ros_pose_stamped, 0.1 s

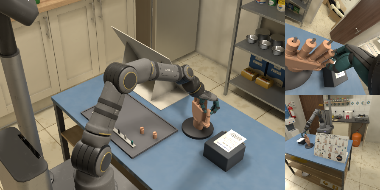R 614 -5 151, 4 -2 -100, 74 -68 4, 11, tips 13 28 104, 20 51 105, 5 51 105. Base. Camera -356 -737 1111, 52 61 -59, 76 -65 0
pose: {position: {x: 0.6136, y: -0.0046, z: 0.1507}, orientation: {x: 0.915, y: 0.403, z: 0.013, w: 0.017}}
gripper: {position: 0.0106}
thumb: {thumb_x: 0.0135, thumb_y: 0.0279, thumb_z: 0.1036}
index: {index_x: 0.0202, index_y: 0.0510, index_z: 0.1046}
middle: {middle_x: 0.0055, middle_y: 0.0512, middle_z: 0.1046}
base: {forward: 0.0000, left: 0.0000, turn_left: 0.000}

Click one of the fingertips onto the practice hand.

pose: {position: {x: 0.6141, y: -0.0045, z: 0.1445}, orientation: {x: 0.915, y: 0.403, z: 0.012, w: 0.017}}
gripper: {position: 0.0000}
thumb: {thumb_x: 0.0158, thumb_y: 0.0474, thumb_z: 0.0956}
index: {index_x: 0.0182, index_y: 0.0405, index_z: 0.1009}
middle: {middle_x: 0.0048, middle_y: 0.0408, middle_z: 0.0993}
base: {forward: 0.0001, left: 0.0000, turn_left: 0.000}
